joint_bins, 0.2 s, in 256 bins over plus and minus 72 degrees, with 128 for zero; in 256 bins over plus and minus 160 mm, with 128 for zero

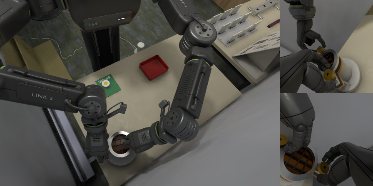R joints 107 38 -117 106 59 -69 95, 569 -162 168, 0 0 -100, 95 -30 0, 31, tips 12 18 104, 20 61 105, 5 61 105, -8 33 55, -18 33 49. L joints 86 8 -89 53 118 -67 -59, 585 -53 168, -1 0 -100, 11 99 0, 31, tips 13 -18 104, 20 -61 105, 6 -61 105, -8 -34 55, -18 -33 50. Torso joints 718. Base. Camera 640 -125 722, -35 24 -90, 38 92 10

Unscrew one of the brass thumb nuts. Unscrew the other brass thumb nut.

128 128 128 128 128 128 128 66 129 132 128 128 124 128 128 124 128 128 128 128 128 128 128 128 128 128 128 128 128 128 70 128 125 129 128 132 128 128 132 128 128 128 128 128 128 128 128 128 128 128
